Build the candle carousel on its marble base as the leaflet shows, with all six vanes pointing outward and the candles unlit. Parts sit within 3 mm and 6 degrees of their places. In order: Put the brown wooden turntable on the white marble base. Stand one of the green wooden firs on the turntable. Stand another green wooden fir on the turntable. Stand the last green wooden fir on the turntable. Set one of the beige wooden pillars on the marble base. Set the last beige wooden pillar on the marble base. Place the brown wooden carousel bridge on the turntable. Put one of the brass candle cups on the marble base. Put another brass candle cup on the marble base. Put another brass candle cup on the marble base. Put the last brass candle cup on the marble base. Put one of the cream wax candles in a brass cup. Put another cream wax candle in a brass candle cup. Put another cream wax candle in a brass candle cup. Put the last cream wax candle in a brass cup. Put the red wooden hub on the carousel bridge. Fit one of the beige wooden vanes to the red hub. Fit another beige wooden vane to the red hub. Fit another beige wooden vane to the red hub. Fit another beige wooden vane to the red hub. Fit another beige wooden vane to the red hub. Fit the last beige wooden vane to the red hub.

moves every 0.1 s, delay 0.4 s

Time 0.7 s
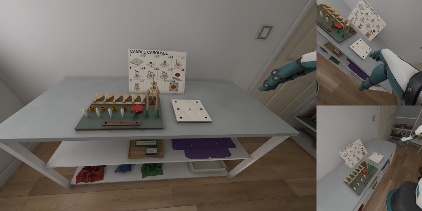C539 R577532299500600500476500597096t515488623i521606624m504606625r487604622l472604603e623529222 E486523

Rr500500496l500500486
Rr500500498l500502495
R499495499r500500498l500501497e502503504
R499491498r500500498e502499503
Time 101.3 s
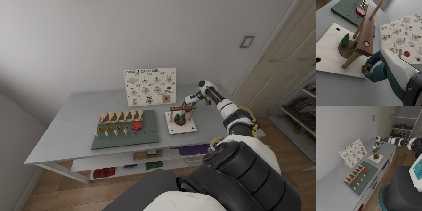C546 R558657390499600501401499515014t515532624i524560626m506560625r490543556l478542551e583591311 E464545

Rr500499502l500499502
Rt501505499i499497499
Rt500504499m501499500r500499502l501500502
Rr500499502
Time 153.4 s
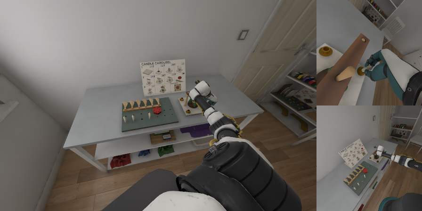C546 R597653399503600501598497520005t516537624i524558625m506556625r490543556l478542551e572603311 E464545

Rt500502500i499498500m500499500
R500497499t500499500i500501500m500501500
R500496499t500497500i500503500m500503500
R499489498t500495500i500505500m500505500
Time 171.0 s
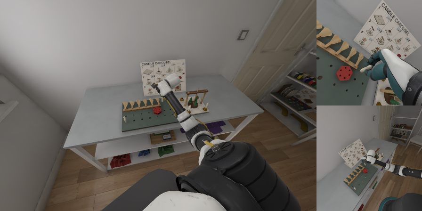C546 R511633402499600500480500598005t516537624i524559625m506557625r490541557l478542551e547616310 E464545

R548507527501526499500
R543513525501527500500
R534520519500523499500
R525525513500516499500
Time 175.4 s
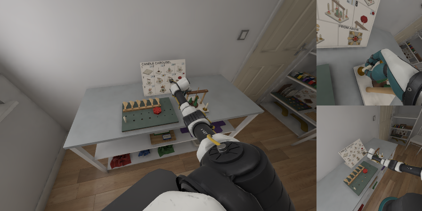C546 R553653426500600505555496584006t515537624i524559625m506557625r490543556l478542551e543605322 E464545

R499482499t500492500i500508500m500509500r500498503l501498502
R499475499t500494500i500505500m500507500r500497504l500499503
R499472497i500502500m500504500r500498506l500498506
R491469494500497500500
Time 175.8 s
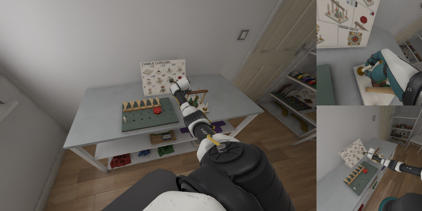C546 R553652426500600505555496584011t515534624i524561625m506559625r490543556l478542551e544605321 E464545

R480468489500491500500r500500502l500500503
R467466483500481500500r500500502l501500502
R457468478499472500500r500500502
R450475474499467500500r500500502
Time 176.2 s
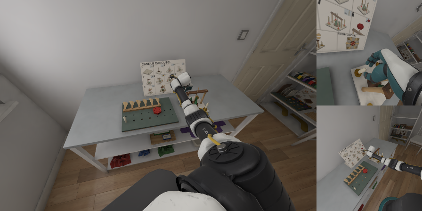C546 R553642426500600505554495584024t515528624i524567626m506567625r490540561l478540556e546604322 E464545

R447484472499466500500r500500502l500500501
R445493470499466500500
R443499470498466500500
R443502470498467500500
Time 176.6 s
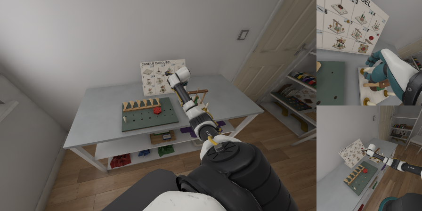C546 R538629419499600505526496597024t515528624i524566626m506567625r490540564l479539559e551606319 E464545

R443502470499467501500
R443501469499467501500
R443499468499466500500
R443498468500467500500
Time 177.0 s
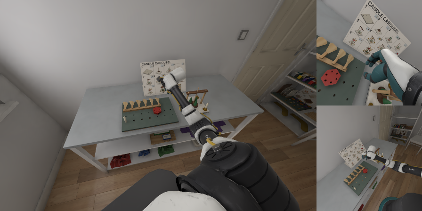C546 R514627406499600502476497597024t515528624i524566626m506567625r490540566l479539559e551611315 E464545

R444497469500468500500
R444496468500468500500
R445497468500468500500
R446502469500467500500
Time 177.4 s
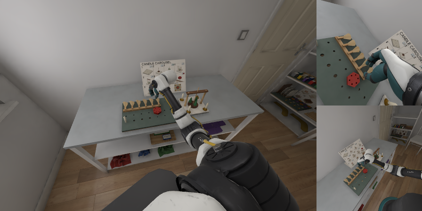C546 R493628395498600500437498578024t515528624i524566626m506567625r490540566l479539559e541615312 E464545

R447508469500466499500
R450518471500467499500
R455526473500469500500
R465530478500477500500
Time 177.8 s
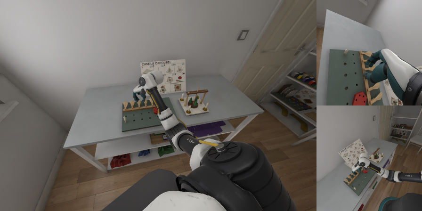C546 R469627382499600500408499540024t515528624i524566626m506567625r490540566l479539559e523616311 E464545

R476528485501486500500
R488519492
R497510496
R500504499
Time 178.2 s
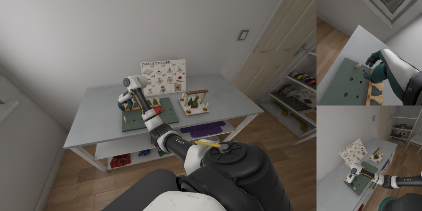C546 R446637368500600499401500487024t515528624i524566626m506567625r490540566l479539559e505613308 E464545

R500501499500500500500
R500499499
hold
hold
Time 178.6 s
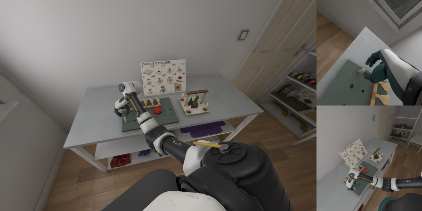C546 R442645365500600500402500480024t515528624i524566626m506567625r490540566l479539559e500613305 E464545

hold
hold
R500499499
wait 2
R500498499
hold
R500500499
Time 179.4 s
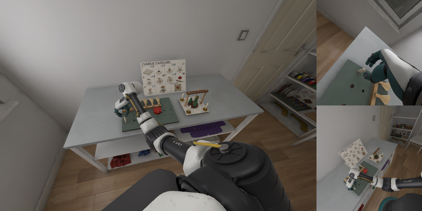C546 R442646366500600500402500479024t515528624i524566626m506567625r490540566l479539559e500613305 E464545

R500509499
R500519499
R500522498
R499519498
R499511498
hold
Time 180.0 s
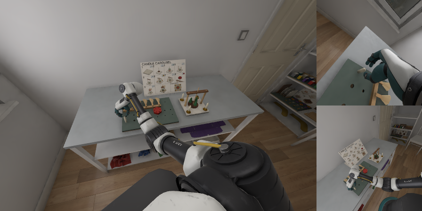C546 R442646366500600500402500479024t515528624i524566626m506567625r490540566l479539559e500613305 E464545

hold
R500498499
Rt500504500i500495500m500495500
R500499499
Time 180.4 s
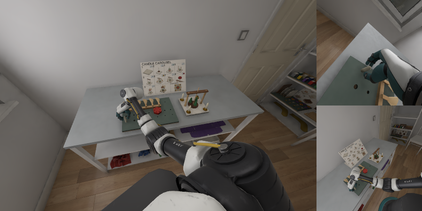C546 R441656366500600500402500479024t515528624i524566626m506567625r490540566l479539559e501614304 E464545

R500500499t500504500i500494500m500495500
Rt500504500i500494500m500495500
Rt500504500i500494500m500495500
Rt500504500m500495500
Rt500504500
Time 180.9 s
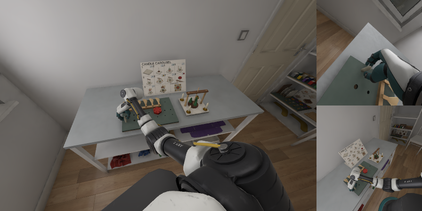C546 R442656366500600500402500479018t515530624i524563626m506563625r490540566l479539559e501614304 E464545

Rt500503499i499498499m500499499
R500497498t501507497i499496498m500497498r500500498l500500498
R500488498t501510496i499494497m500496497r500500497l501500497
R501477500i499494498
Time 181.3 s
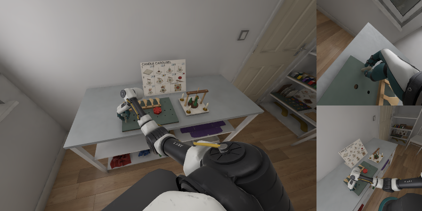C546 R442656366500600500402500479009t515534624i524557626m506558626r490540566l479539559e501614304 E464545

R508468504500502500500t500506498i499497499m500497499r500500497l501501498
R518465510500505500500r500500497l500500498
R531464518500511500500l500500498
R542466526500517500500t501506499r500500497l500500498
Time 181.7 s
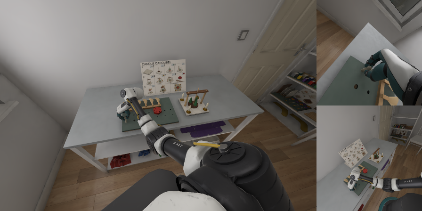C546 R442655365500600500402500480006t515535624i524556625m506557625r490540564l479539558e501614304 E464545

R550476531500519500500
R553485533500519500500r500501498l500501498
R553490534500519500500
R553491534500520500500
